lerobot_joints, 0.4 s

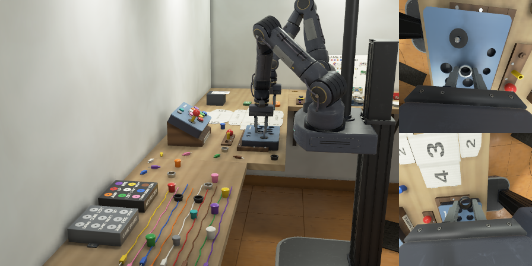R joints 22 15 8 134 -42 33 -68, 301 -283 129, 0 0 -100, -100 0 0, 32. L joints -36 61 11 103 -42 38 -8, 329 -98 62, 0 0 -100, 100 0 0, 32. Torso joints 569. Base. Camera 197 1953 640, 20 -94 -28, -98 -20 -2
{"right_j1.pos": 21.8, "right_j2.pos": 15.4, "right_j3.pos": 7.5, "right_j4.pos": 133.9, "right_j5.pos": -42.4, "right_j6.pos": 33.0, "right_j7.pos": -68.0, "right_grip.pos": 29, "left_j1.pos": -36.4, "left_j2.pos": 61.5, "left_j3.pos": 11.0, "left_j4.pos": 103.4, "left_j5.pos": -42.1, "left_j6.pos": 37.9, "left_j7.pos": -8.5, "left_grip.pos": 29, "t1.pos": 568.9, "forward.pos": 0.0, "left.pos": 0.0, "turn_left.pos": 0.0}

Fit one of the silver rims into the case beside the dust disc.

{"right_j1.pos": 21.8, "right_j2.pos": 15.4, "right_j3.pos": 7.6, "right_j4.pos": 133.8, "right_j5.pos": -42.2, "right_j6.pos": 33.2, "right_j7.pos": -68.2, "right_grip.pos": 0, "left_j1.pos": -36.4, "left_j2.pos": 62.4, "left_j3.pos": 10.5, "left_j4.pos": 103.3, "left_j5.pos": -42.6, "left_j6.pos": 37.0, "left_j7.pos": -8.2, "left_grip.pos": 43, "t1.pos": 568.1, "forward.pos": 0.0, "left.pos": 0.1, "turn_left.pos": 0.0}
